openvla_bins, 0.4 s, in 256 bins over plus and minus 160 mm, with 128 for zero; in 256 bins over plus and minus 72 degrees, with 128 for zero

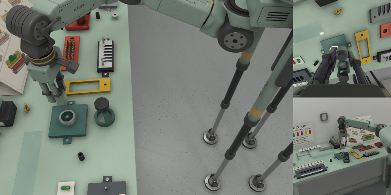R -252 -16 799, 0 57 82, 21 -80 56, 34. Base. Camera 759, 0 -58 -82

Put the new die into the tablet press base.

135 157 134 127 126 125 0 128 128 128
